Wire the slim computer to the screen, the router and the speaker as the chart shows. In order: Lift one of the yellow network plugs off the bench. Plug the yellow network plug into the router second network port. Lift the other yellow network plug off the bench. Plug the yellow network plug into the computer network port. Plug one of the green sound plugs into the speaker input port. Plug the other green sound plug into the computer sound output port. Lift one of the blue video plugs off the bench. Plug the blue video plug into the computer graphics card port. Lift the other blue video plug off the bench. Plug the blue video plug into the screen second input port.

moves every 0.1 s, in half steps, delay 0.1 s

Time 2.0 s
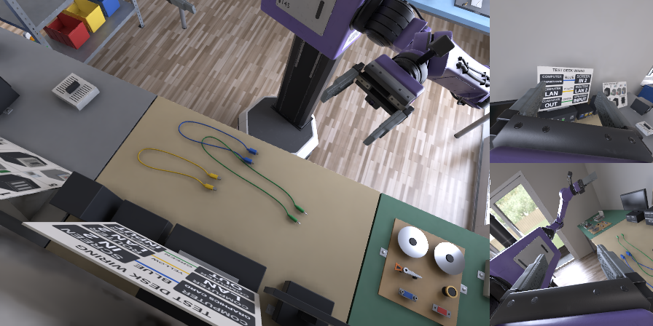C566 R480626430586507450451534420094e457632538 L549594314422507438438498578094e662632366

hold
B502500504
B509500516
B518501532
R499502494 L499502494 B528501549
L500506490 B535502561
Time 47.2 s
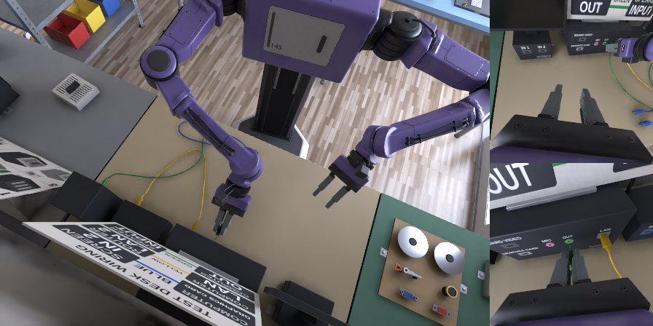C566 R494699282468565431409500542011e454641378 L565681302445564446430500572036e671631364

hold
hold
R499500496
R499500494
R496500489
R494498487
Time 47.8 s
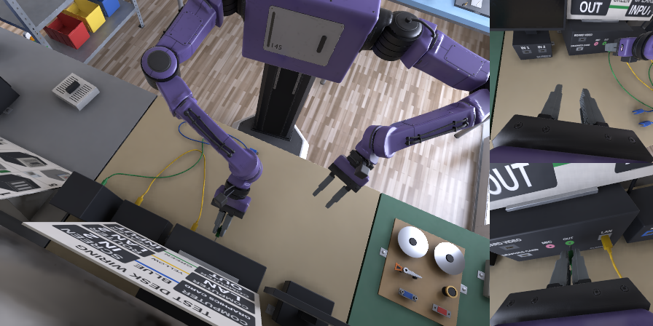C566 R494700282469565431409500542011e454642377 L565681302445564446430500572036e671631364

R494496487
R494496487
R491496481
R487500474
R484500468
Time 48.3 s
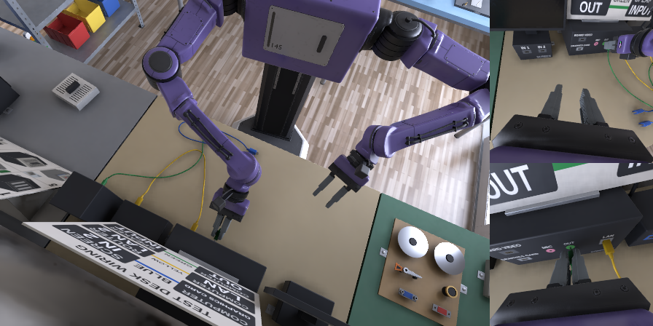C566 R493699279469565431409500542011e456642377 L565681302445564446430500572036e671631364

R484500466
R487500470
R487500474
hold
hold
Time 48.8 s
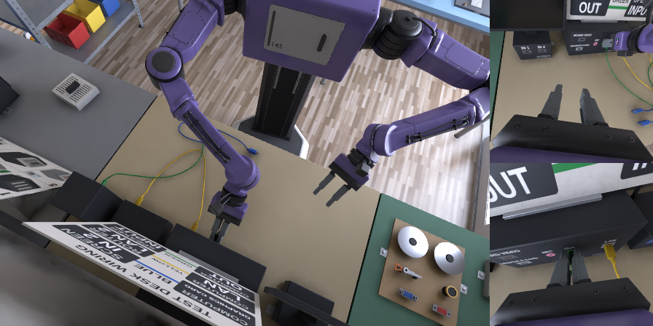C566 R492699277469567432409500542011e457642376 L565681303445564446430500572036e671631364

hold
R494500489
R498500498
R500500502
R501500504
hold
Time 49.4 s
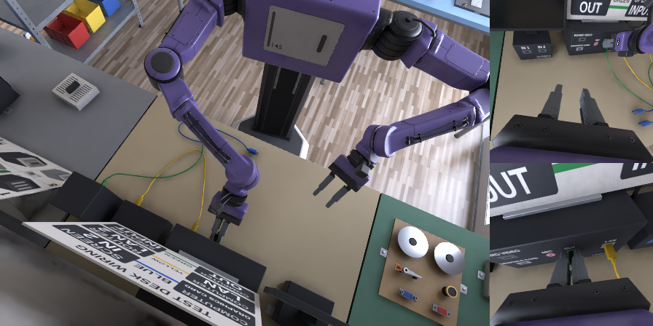C566 R492699277469566431409500542011e456642376 L565681302445564446430500572036e671631363

R501498504
L498498500
hold
hold
hold
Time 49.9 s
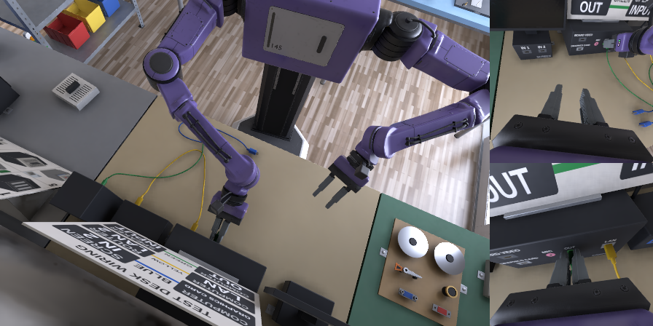C566 R492699277469565431409500541011e456642376 L565681302445564446430500572036e671631363

R501498504500500500521
hold
L500500502
hold
R502502500
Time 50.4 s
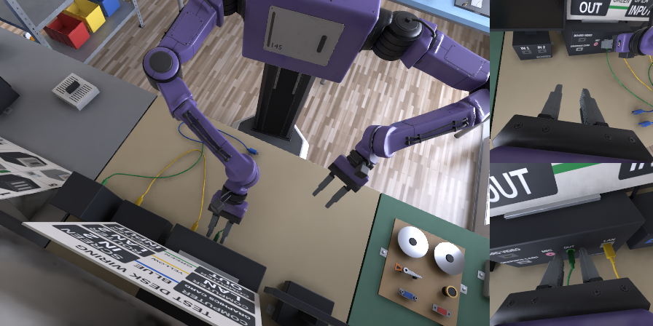C566 R492699278469565431409500541032e456642377 L565681302445564446430500572036e671631363

hold
hold
hold
hold
R507472515500500500509 L495516507497512492519
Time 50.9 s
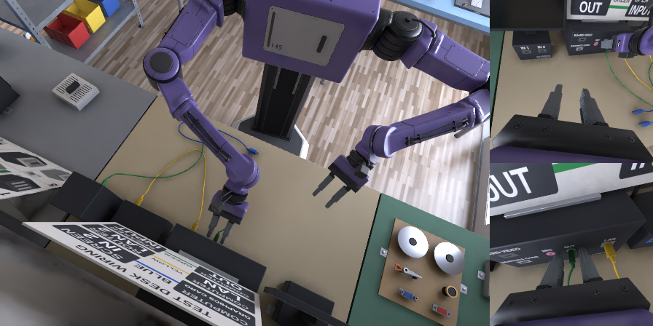C566 R493699278469565431409500541032e456642377 L565681302445564446430500572036e671631363

R512444532502498498500 L487532517491528485500
R513424561503486485500 L469550534486546480500
R507422584507474470500 L452558551486560480500
R500432604512458455500 L430558565489568486500
R495442619515450447500 L416554576494570491500
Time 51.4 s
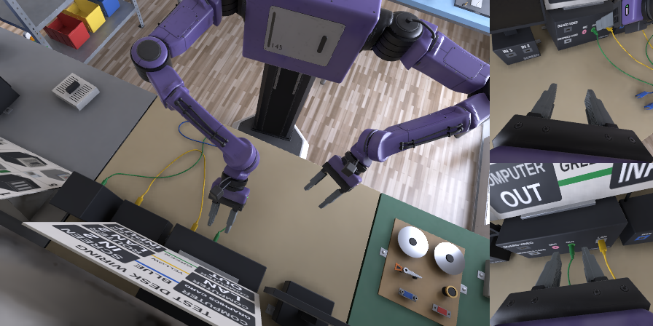C566 R494689288483570430406509532041e444637384 L559689308439567458452511587055e669633360

R493448629516444440500e379508656 L405548584500570498500
R494448639515442438500 L402542589504568501500
R496448649515440436500 L400536591507568503500e436508436
R495448657515440436500 L399532593509566505500e425512434
R495448665515440434500 L397528594511564504500e419518435
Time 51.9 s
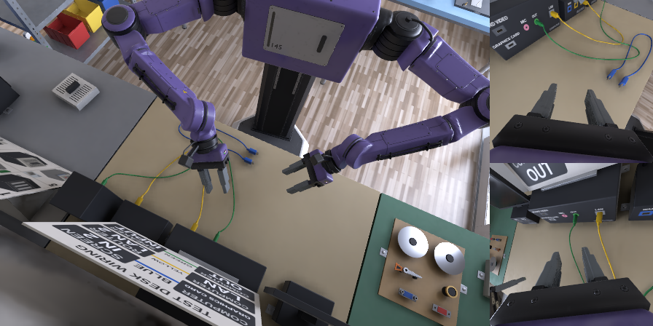C566 R493681311529575440408539504041e427637407 L543697322428568485490511599055e661633351

R492448670515440434500 L397526594513562504500e410524437
R492450672515444436500 L400522591515558503500e407532443
R493452666514446441500 L408518586515554503500
R496456647511454447500 L422514575513546504500
R497464620509462458500 L439510560509536503500
